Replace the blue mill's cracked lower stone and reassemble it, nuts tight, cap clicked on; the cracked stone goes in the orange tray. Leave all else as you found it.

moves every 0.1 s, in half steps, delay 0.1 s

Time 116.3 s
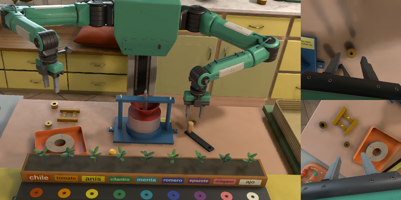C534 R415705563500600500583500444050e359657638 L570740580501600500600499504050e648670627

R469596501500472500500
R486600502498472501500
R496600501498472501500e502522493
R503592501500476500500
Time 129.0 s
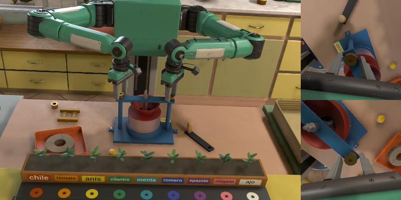C534 R487705563500600500455500411043e401646599 L539704564500600500457500410042e622657605

R501498502500390500500e503508497 L501500502500390500500
R499498503501390502500 L501498502500390500500
R499498503498388501500 L501498502500390500500
R501500502500388500500 L501498502500390500500e497496499
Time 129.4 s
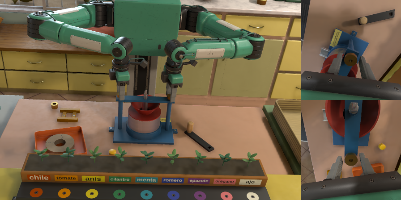C534 R487706563500600500536500407043e401648599 L539704564500600500538500407042e622658605

R501498502500390500500 L499498503500390500500
R501498502498390501500 L499498503500390500500e496488499
R499500503498390501500e505512496 L501498502500390500500
R499498503501390502500 L501496502500390500500
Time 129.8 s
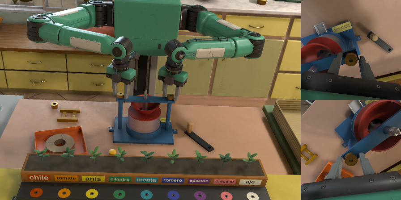C534 R487706563500600500589500455043e400651598 L539704564500600500590500456042e622656605

R501496502501390502500 L501498502500390500500
R501500502500390500500 L501500502500390500500
R501498502498390501500e500504500 L501498502500390500500
R499498503498398501500 L499498503500396500500e496490499
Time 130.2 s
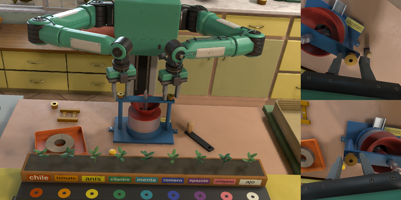C534 R488706563500600500589500545043e400653598 L539704564500600500589500546042e622655605

R501498502500436500500 L499498503499436498500
R501498502500478500500 L501496502500478500500
L501498502500496500500
R501498502500500500460 L501498502500500500460
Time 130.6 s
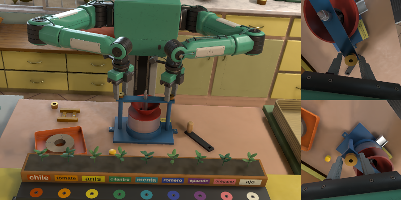C534 R487706563501600500558500582043e400653598 L539704564500600500557500582042e622653605

R499498503500500500460 L499500503500500500460
R499498503500500500470 L499498503500500500466
hold
R499498503500508500500 L499500503500508500500
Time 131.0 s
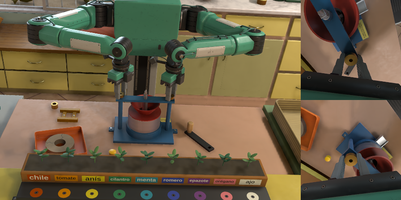C534 R488706563501600500557500582029e400653598 L539704564500600500556500583029e622653605

R499498503500546500500 L499500503500546500500
R499498503500588500500 L499500503500588500500
R499498503500606500500 L499500503501608502500
R499498503500610500500 L499500503501610502500e499510498
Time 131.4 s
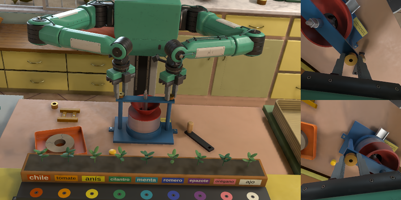C534 R488706563500600500581500558029e400653598 L539704564500600500580500559029e622654605

R499498503500610500500 L499500503500610500500
R499498503500610500500e506490498 L499500503500610500500
R499498503502610499500 L501500502501610502500
R499498503499612498500 L501500502501610502500e500506500
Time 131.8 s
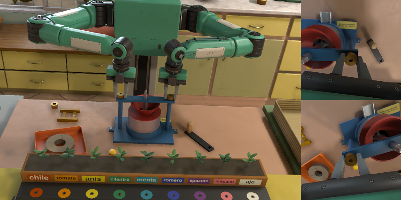C534 R488706563500600500599500490029e401651598 L539704564500600500600500491029e622656605

R499498503499612498500e503488501 L501498502501610502500
R499498503499610498500 L501498502501610502500
R499498503499610498500 L501498502501612502500
R499498503499610498500 L501498502501612502500
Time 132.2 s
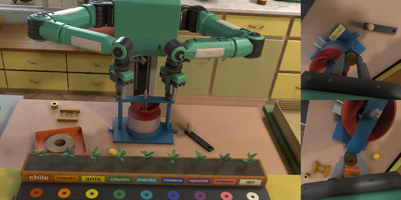C534 R488706563499600500551500414029e401649598 L539704564500600500552500415029e622657605

R499498503499610498500e501488502 L501498502500610500500e497506499
R499498503499610498500 L501498502502610499500
R499498503500610500500 L501498502502610499500
R499498504500610500500 L501498502502610499500e497504499
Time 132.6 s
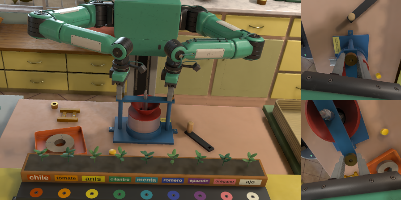C534 R488706563500600500471500404029e401646599 L539704564500600500471500404029e622659605

R499498504500612500500e503486501 L501498502502610499500
R499498504500612500500 L501498502502610499500
R499498504500610500500 L501500502502610499500
R499498504500610500500e504488501 L501498502502610499500
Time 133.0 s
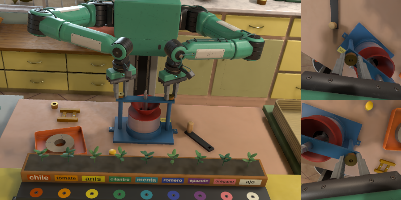C534 R487706563500600500414500449029e402644599 L539704564500600499415500447029e622659605

R499498504499610498500 L501498502500610500500
R501498504499610498500e503482503 L501498502500610500500
R501498504502610499500 L500498500500612500500
R501498504501602497500 L500498500500604500500e495500497
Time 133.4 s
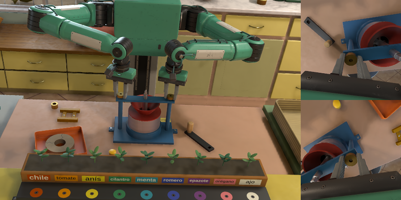C534 R487706562500600500408500538029e402640600 L539704564500600500407500537029e622661605

R501498504499564498500 L498498501500564500500
L498498501500522500500
R501498504499504498500
hold
